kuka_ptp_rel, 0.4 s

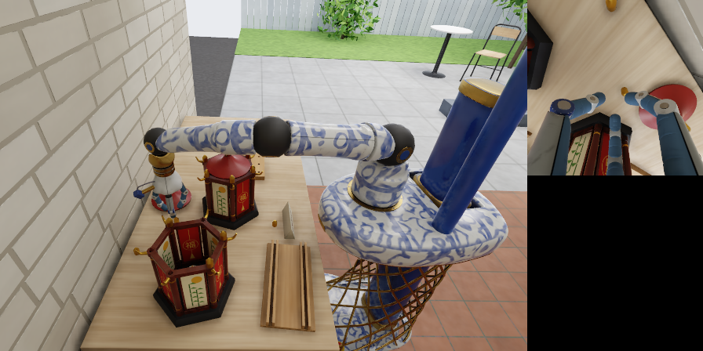R joints -10 77 -55 53 56 72 50, 668 -122 93, -1 -1 -100, 12 -99 1, 34, tips 0 -25 147, 21 12 146, -22 13 147. Torso joints 591. Base. Camera 523 616 765, -16 -79 -60, -99 16 4

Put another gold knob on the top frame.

PTP_REL {A1 4.92, A2 4.90, A3 1.57, A4 -6.59, A5 0.19, A6 -1.19, A7 0.76}
GRIP(34.3)
